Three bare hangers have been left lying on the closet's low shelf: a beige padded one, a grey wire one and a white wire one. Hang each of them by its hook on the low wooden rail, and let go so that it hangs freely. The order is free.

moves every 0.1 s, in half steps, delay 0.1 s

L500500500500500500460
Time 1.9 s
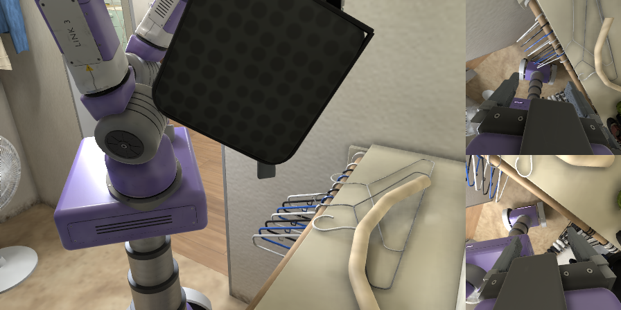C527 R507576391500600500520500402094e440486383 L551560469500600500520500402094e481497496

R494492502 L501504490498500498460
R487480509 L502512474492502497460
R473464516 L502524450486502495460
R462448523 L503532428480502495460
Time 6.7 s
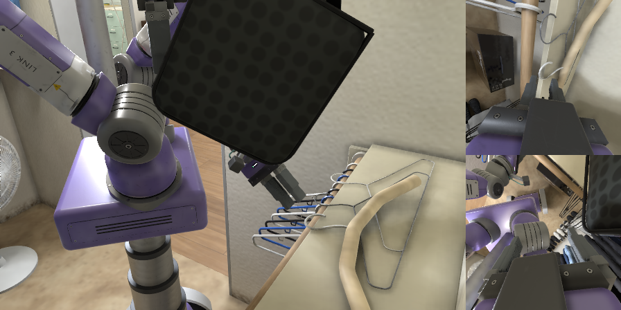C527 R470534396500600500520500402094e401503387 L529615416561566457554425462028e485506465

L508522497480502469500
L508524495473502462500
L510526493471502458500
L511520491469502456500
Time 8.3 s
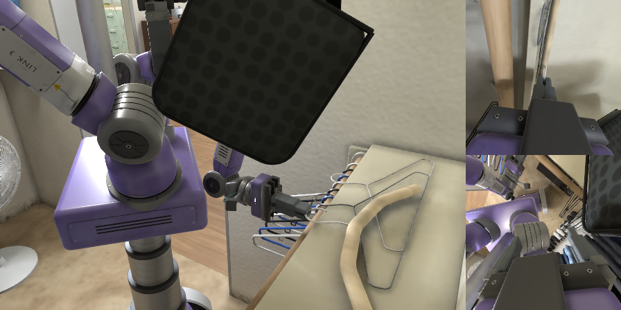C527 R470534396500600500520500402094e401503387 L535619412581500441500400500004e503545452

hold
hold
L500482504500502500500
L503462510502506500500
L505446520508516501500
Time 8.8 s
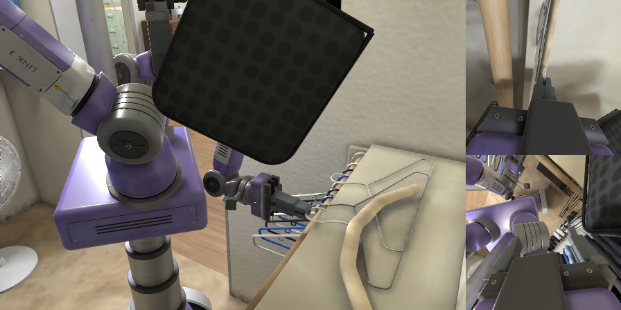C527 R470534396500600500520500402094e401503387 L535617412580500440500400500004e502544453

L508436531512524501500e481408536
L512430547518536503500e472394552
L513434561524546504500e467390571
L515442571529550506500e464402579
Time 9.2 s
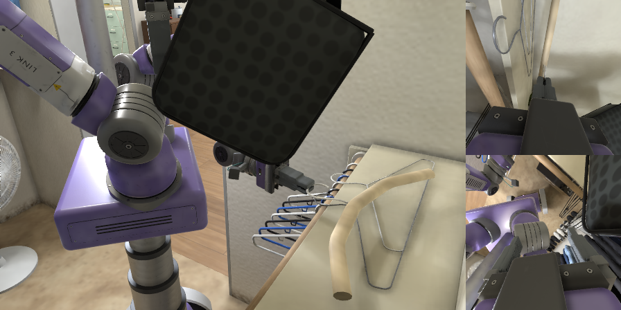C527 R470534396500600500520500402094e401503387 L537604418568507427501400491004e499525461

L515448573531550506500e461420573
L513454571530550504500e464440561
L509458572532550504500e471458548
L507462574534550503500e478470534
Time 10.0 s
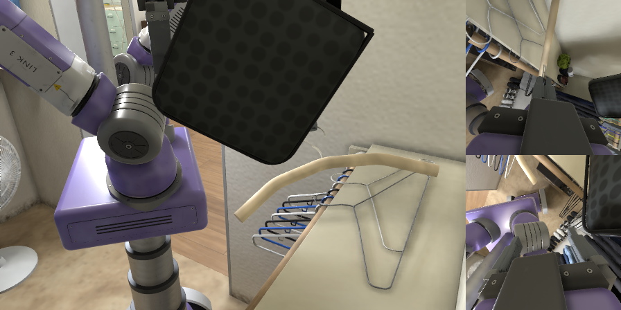C527 R470534396500600500520500402094e401503387 L541585450506551414484416448004e487503481

L465464591544538495500
L447464592547532490500
L433470593549528488500
L420482588549528490500
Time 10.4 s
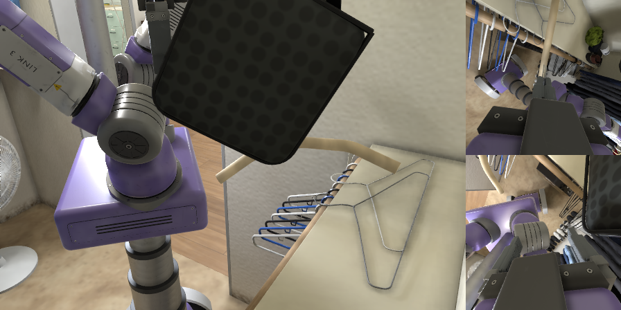C527 R470534396500600500520500402094e401503387 L535577470489577437465438430004e480497481

L418496578548530496500
L428520553543534507500
L442542524539538515500e503516432
L461566485533536518500e523536404
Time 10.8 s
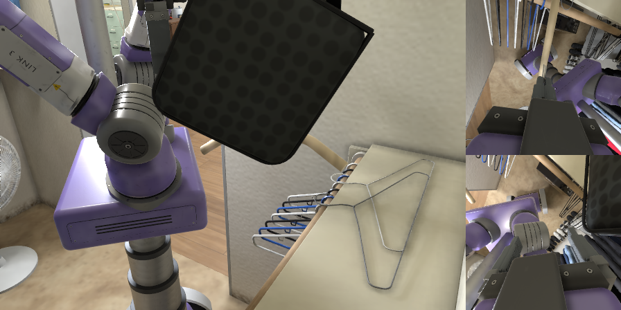C527 R470534396500600500520500402094e401503387 L520576487483594469447465422004e467490478

L478582449525528514500e523546404
L490588424516516503500e512542417
L498586412512506493500e499536426
L505580403507500487500e493534432
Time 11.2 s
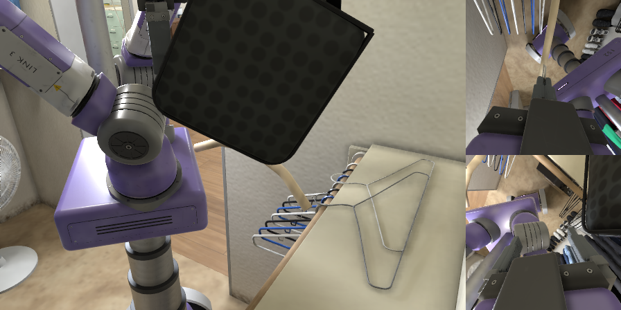C527 R470534396500600500520500402094e401503387 L514592479471595493435475428004e471498459

L511576399503496486500e489534439
L514572395501494482500e486534443
L520566392498490478500
L524560390498488474500
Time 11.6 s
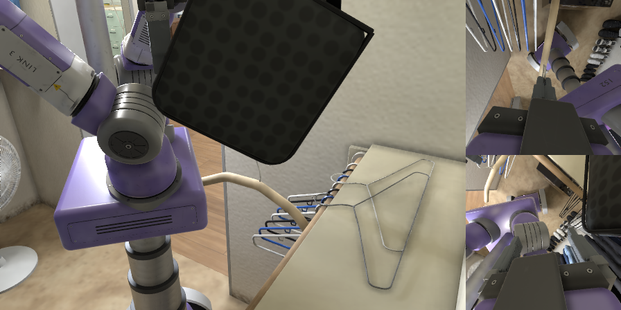C527 R470534396500600500520500402094e401503387 L516608458481598496434485426004e469506445

L530552389496486472500
L532544395496486474500
L535536405494488476500
L536528421495490480500
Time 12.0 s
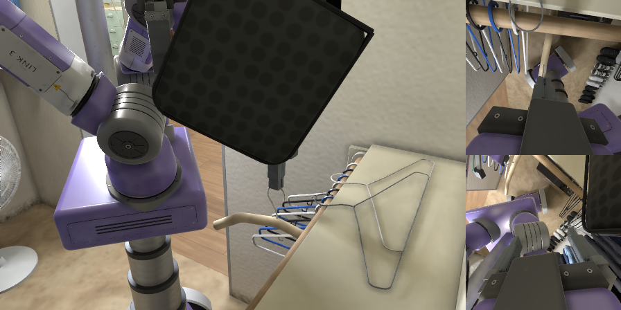C527 R470534396500600500520500402094e401503387 L521620436500600494440495420004e463514434

L537520435495490484500
L535512451497494490500
L528510466498498494500e512516495
L517504483e514504503
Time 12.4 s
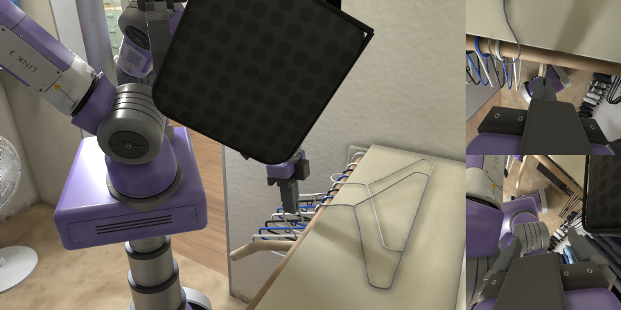C527 R470534396500600500520500402094e401503387 L528625421512599492445500417004e462521428

L506500496e506498504
Le502498502
hold
hold
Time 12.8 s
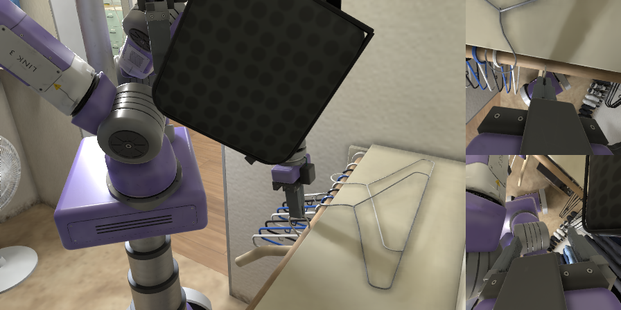C527 R470534396500600500520500402094e401503387 L530626419513599491445500416004e464522428

L504502498
L506506496
L508508495e510506501
L508508495e512502505
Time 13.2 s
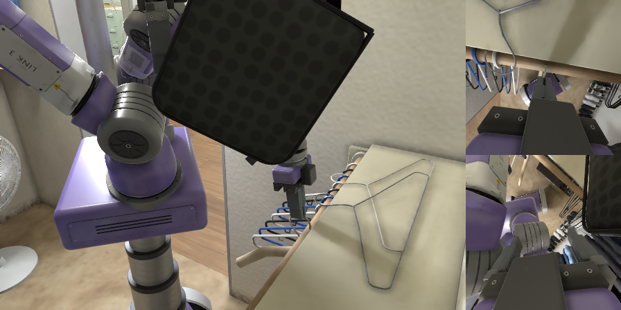C527 R470534396500600500520500402094e401502387 L531626419513599491445500417004e464523428

L508506495e510504503
L508504495500498500500e508506501
L508506495e510506501
L508508495e512504503
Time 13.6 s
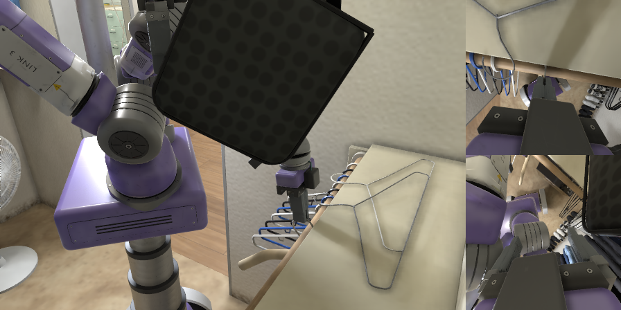C527 R470534396500600500520500402094e401503387 L533628418513599491445500416004e466524428

L508508495e510504503
L508508495e508506501
L508508495e508506501
L506508496e510504503
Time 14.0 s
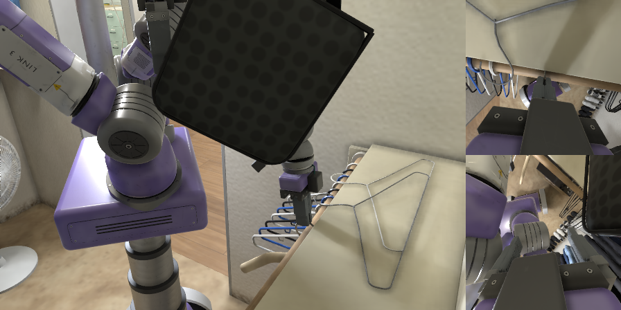C527 R470534396500600500520500402094e401503387 L534629417513599491446500416004e468525429

L506508498e510504503
L504508498e508506501
L504510498
L504510498500500500524
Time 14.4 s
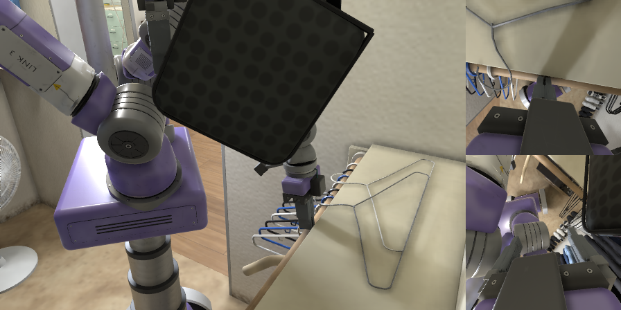C527 R470534396500600500520500402094e401503387 L536631416513599491446500416004e470526429

L502506498
hold
hold
hold
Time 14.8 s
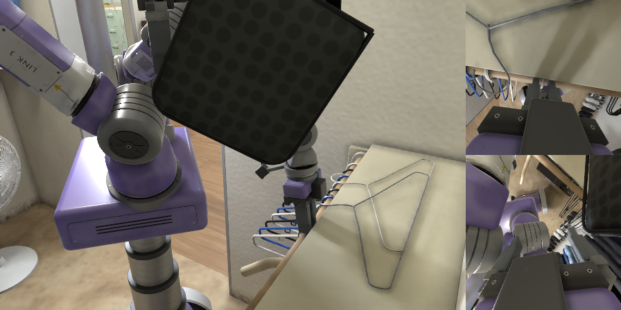C527 R470534396500600500520500402094e401503387 L536633416513599491446500416025e471527429

hold
hold
hold
hold
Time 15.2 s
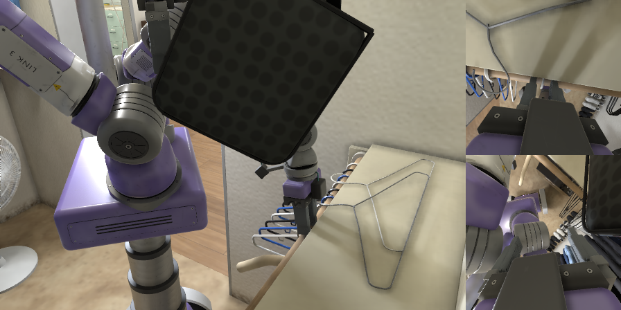C527 R470534396500600500520500402094e401503387 L536633416513599491446500416028e471527429

hold
hold
L498482502
L494464504
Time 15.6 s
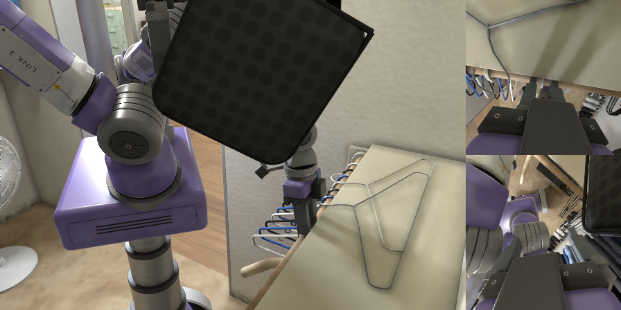C527 R470534396500600500520500402094e401503387 L536633416513599491446500416028e471527429

L491450509493498509500
L487448513481496517500
L485462519470494528500
L484480523460492535500
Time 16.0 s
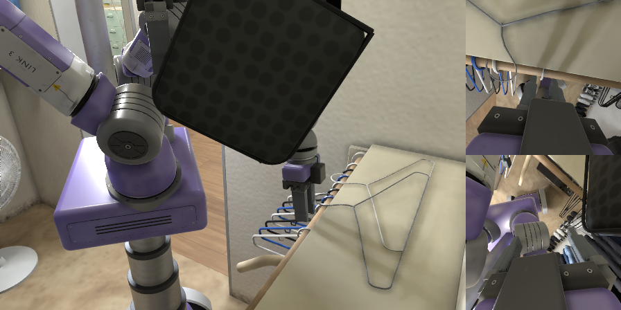C527 R470534396500600500520500402094e401503387 L534623417507599485447491416028e471520434

L484486525454488535500
L484486523452486532500
L484486521450482528500
L484488521450480524500
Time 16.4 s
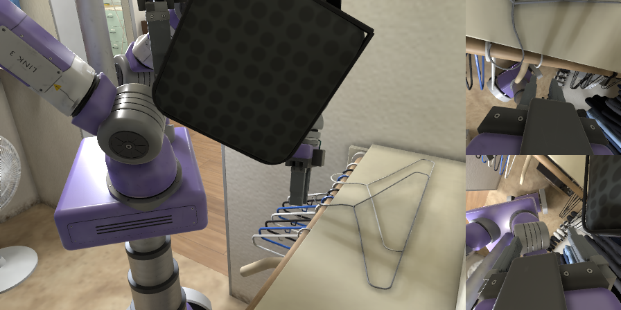C527 R470534396500600500520500402094e401503387 L531620422486589456460454421028e486515452

L486488521449476520500
L488488521451472518500
L490490521453466513500
L489490519457462509500
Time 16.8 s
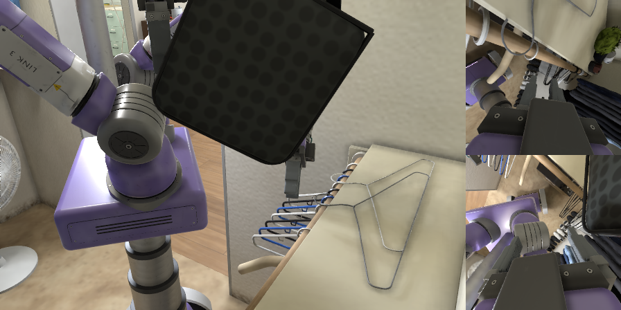C527 R470534396500600500520500402094e401503387 L528617427485564424483423438028e497516471

L491492519460460507500
L495492516462456505500
L497494514468452502500
L499494514474448502500e516526533
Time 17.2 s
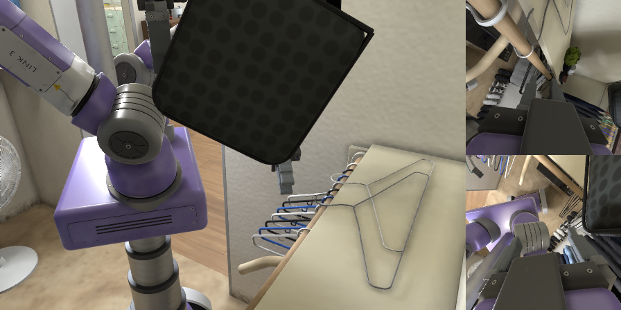C527 R470534396500600500520500402094e401503387 L526615431508538408503407463028e503520486

L503496512480444503500e515526517
L507498510484442505500e515524507
L511498507492442507500e508516493
L515500507501442508500e501506480
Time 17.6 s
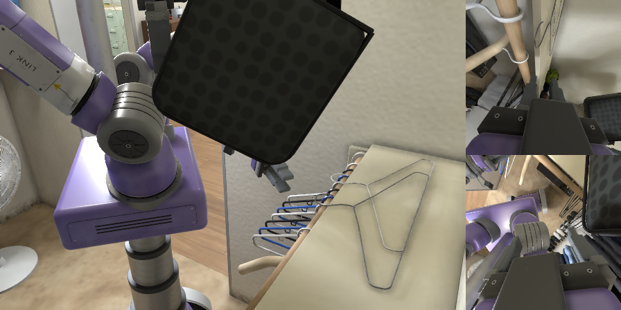C527 R470534396500600500520500402094e401502387 L526614433544524413516403482028e506526490

L518500505507444512500e494490466
L520504505513446517500e485476457
L524504502520448521500e470456452
L526506502524452526500e459444455
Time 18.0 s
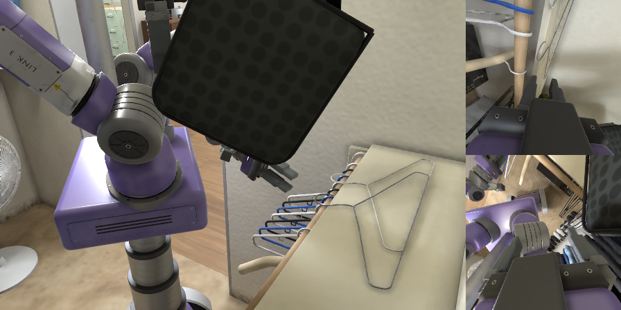C527 R470534396500600500520500402094e401502387 L530614434572532438531406487028e505524484

L528506502526460532500e447434464
L528506502527468536500
L522504500522478532500
L516502499516486523500
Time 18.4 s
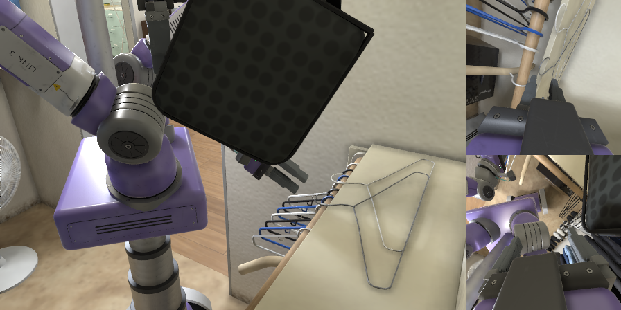C527 R470534396500600500520500402094e401503387 L536615434576557469554418482028e495511477

L508502501509492513500
hold
L500500502500500500500
hold
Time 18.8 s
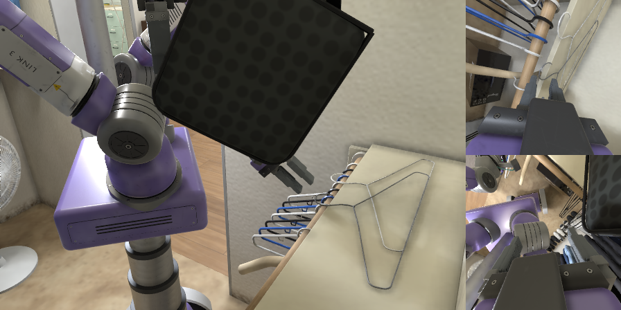C527 R470534396500600500520500402094e401503387 L538616434571567479564426480028e490507474

hold
L504506500497500490500
L506514500494500478500
L508522497489500465500
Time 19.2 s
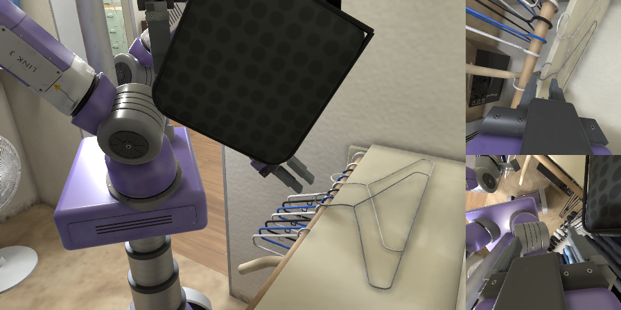C527 R470534396500600500520500402094e401503387 L538616434573565478562424481028e491508474

L510526497487502455500
L510524497484502451500
L512518495484500449500
L518510495484500451500
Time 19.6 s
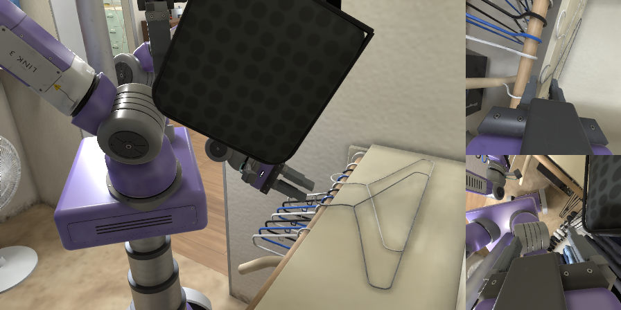C527 R470534396500600500520500402094e401503387 L540621433588539472537408488028e502526466

L522504494487500455500
L518500495489500465500
L512500497492500475472e503552480
L508498497497500486500e499528488
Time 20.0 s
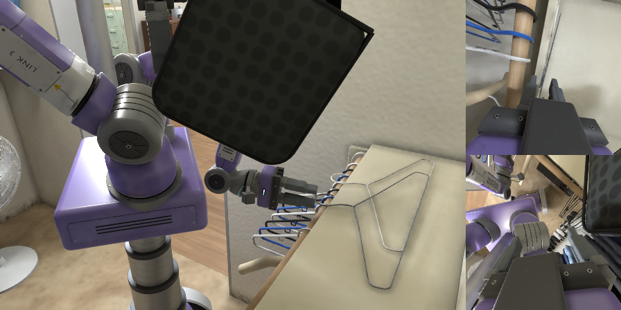C527 R470534396500600500520500402094e401503387 L544623432595507470507400498028e506546458

L504498498500500494500e497510492
L502496500
hold
L500498500
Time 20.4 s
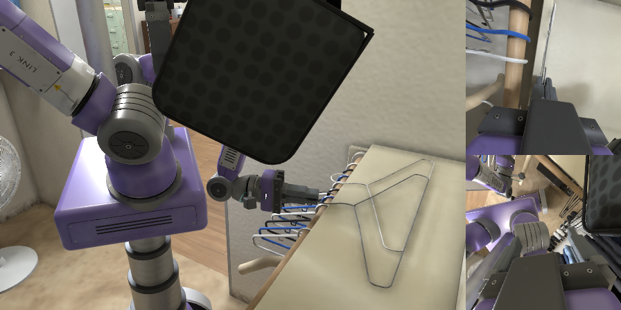C527 R470534396500600500520500402094e401503387 L545622432595500470500400500005e506550456

L500498500
hold
hold
hold
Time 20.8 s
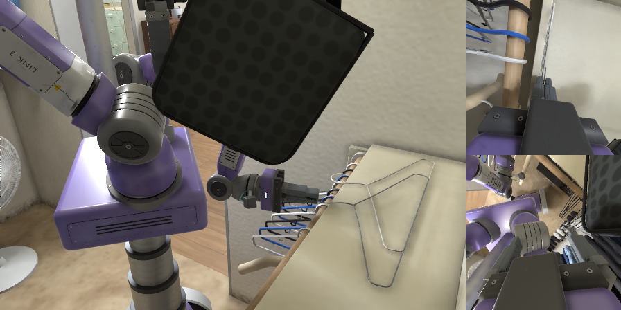C527 R470534396500600500520500402094e401503387 L545622432595500470500400500005e506549457

L500480502500502500500
L500458504502508502500
L503438510506518506500
L505426516511528507500
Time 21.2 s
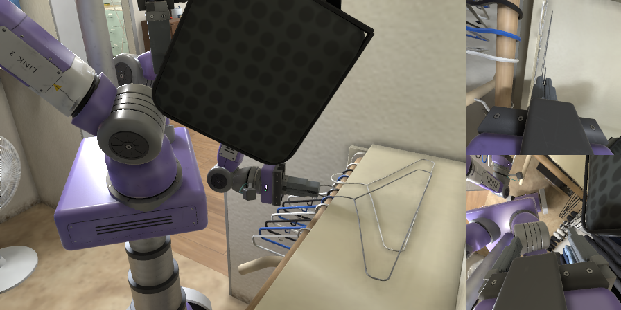C527 R470534396500600500520500402094e401503387 L545616432594502466501400499005e505544458

L510420521515540509500e466378551
L510422527517550513500e455374566
L508430529519556515500e450384578
L504438532521558516500e448404580
